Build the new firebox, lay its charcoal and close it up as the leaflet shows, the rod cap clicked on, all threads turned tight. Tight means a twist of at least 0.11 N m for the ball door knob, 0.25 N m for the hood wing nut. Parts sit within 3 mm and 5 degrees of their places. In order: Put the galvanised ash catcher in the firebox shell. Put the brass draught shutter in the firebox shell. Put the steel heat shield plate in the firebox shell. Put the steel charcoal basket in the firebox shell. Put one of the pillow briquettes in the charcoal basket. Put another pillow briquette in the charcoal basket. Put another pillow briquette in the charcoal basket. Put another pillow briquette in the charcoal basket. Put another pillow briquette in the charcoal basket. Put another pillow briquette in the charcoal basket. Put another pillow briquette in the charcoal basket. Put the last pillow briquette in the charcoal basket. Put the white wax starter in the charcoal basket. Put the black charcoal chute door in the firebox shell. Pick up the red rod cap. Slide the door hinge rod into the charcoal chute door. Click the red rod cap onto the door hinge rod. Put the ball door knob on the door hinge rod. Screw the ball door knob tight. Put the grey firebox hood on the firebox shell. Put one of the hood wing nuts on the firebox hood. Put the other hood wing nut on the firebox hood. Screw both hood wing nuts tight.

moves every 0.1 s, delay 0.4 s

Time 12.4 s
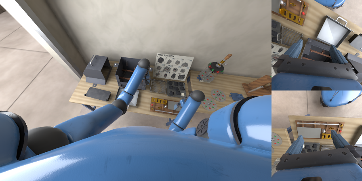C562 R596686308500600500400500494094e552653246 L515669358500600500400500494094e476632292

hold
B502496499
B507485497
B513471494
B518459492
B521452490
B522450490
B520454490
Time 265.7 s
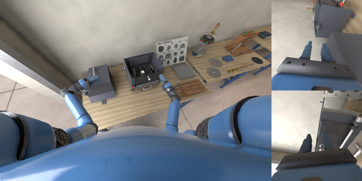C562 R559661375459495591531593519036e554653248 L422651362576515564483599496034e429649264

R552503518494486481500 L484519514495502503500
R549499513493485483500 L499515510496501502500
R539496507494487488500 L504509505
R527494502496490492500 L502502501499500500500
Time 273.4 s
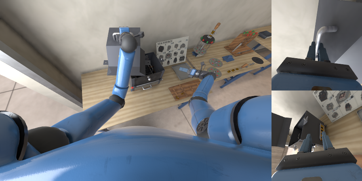C562 R606663394433535566569563536036e594629294 L482585399473532591501594467014e473628298

L533491502503495501500
L530493504502498501500
L529492505
L528492504
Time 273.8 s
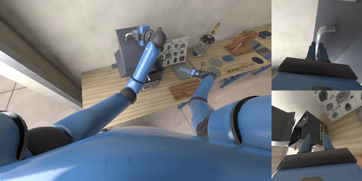C562 R606663394433535566569563536036e594629294 L502586401450532581509594468014e490615301

L524492503
L514490500
hold
hold
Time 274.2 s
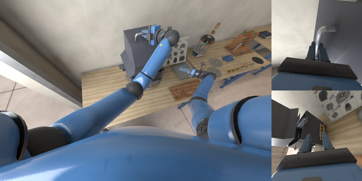C562 R606663394433535566569563536036e594629294 L516588405447532579510594469014e499604303

hold
hold
L500489495503499500500
hold
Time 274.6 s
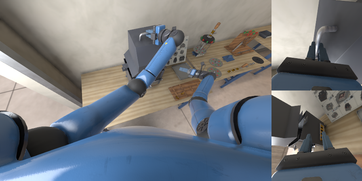C562 R606663393433535566568563536036e593629294 L521588407448532579510594468014e501598303

hold
L499493494502501501500
L496497494503502501500
L495500494
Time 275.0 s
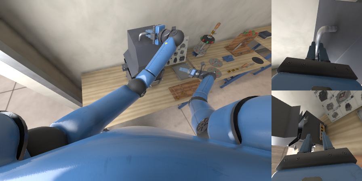C562 R606663394433535566569563536036e594629294 L521588407447531579510595469014e502598304

L496498494
L499494494502500500500
hold
hold
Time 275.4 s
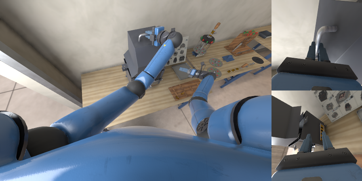C562 R606663394433535566568563536036e594629294 L520591407449531580509595469014e501600303

hold
hold
hold
L499489495
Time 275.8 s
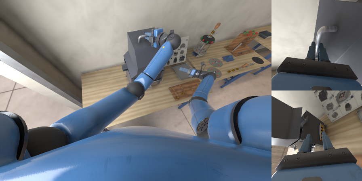C562 R606663393433535566569563536036e594629294 L520592407449531580509595469014e500602302

L499488493
L499487492503500501500
L499487492
hold
hold
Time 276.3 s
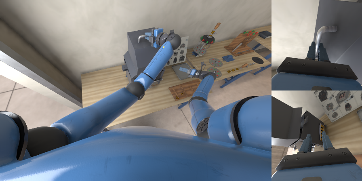C562 R606663394433535566569563536036e594629294 L520592407449531580509595469014e500602302

hold
L500491497
L500493497
L500492496503501500500
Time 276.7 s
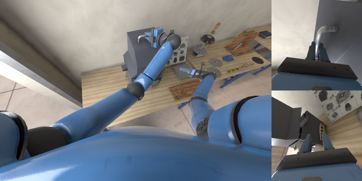C562 R606663394433535566568563536036e594629294 L519592406449531581509595470014e500603302

hold
L500489495502500500500
hold
hold
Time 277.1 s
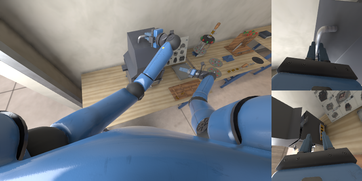C562 R606663394433535566569563536036e594629294 L519593406449530581509595470014e500603302

hold
hold
hold
hold
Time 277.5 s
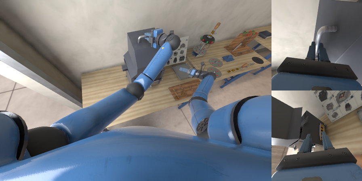C562 R606663394433535566569563536036e594629294 L519593407450531581509595470014e500603302

hold
L500491494
L500493495
L500494497502499501500
L499494499
L498495501
L497495503
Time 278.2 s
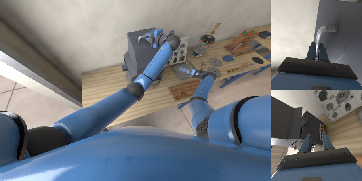C562 R606663394433535566569563536036e594629294 L520593407450531581509595470014e500604302

L496496504
L496496505
L496496505
L497496504
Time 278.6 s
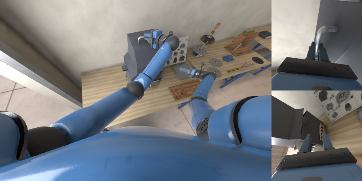C562 R606663394433535566569563536036e594629294 L519595409449530581509595470014e499603303

L498497500
L499502498501500499524
hold
hold
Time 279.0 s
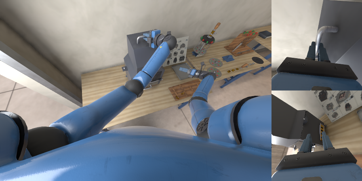C562 R606663394433535566569563536036e594629294 L517597413449530581509595470014e499601305

hold
hold
hold
hold
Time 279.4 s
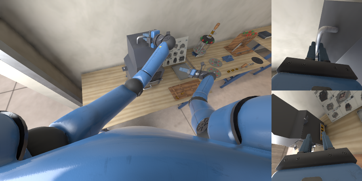C562 R606663394433534566569563536036e594629295 L517598415449530581509595471016e498600307

hold
hold
hold
hold
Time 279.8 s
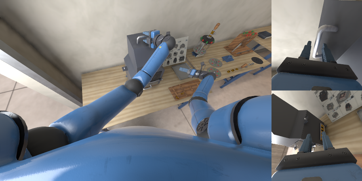C561 R606663394433534566569563536036e594629295 L517598415449530581510595471038e498600307

hold
L500500500
L500502501
L500503502
L500503502
hold
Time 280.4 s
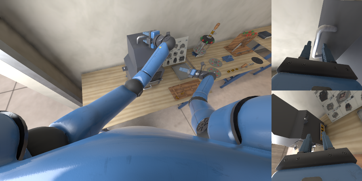C562 R606662394433534566569563536036e594629295 L517598415449530581510595471038e498600307

L499500500
hold
hold
R499499499 L501499498
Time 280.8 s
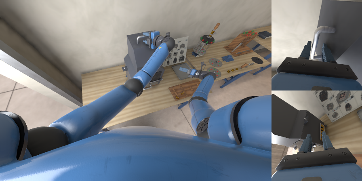C562 R606662394433534566569563536036e594629295 L517600415449530581510595471038e498600307

R496497494 L507496489
R492496488501500501500 L513491479
R486498481 L515487472500501499500
R482501476 L511486471501501498500
R482502479 L496489478502502495500
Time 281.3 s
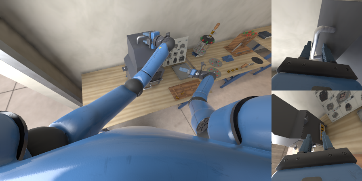C562 R606662394433534566569563536036e594629295 L518600414449530581510595471038e498600307

R485501486500500499500 L479492487503503493500
R491500494 L462495494504505492500
L450498497505507491500
R499500500 L444501495506508493500
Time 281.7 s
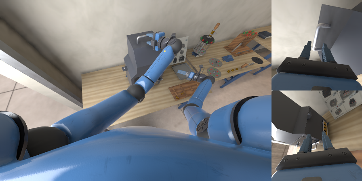C561 R599662386433534567568563537036e587637287 L523595403452531582512595471038e501605302

L444501491507508496500
L445502486507508498500
L446505482506508500500
L448509478506508503500
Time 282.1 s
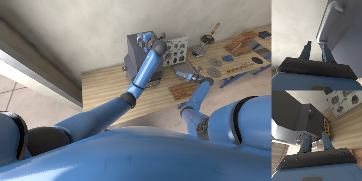C562 R596662383434534566569563536036e583641283 L505593400464531588522595476038e490620297

L450513475505508506500
L453519473503508507500
L457524471502508508500
L462531469500507510500
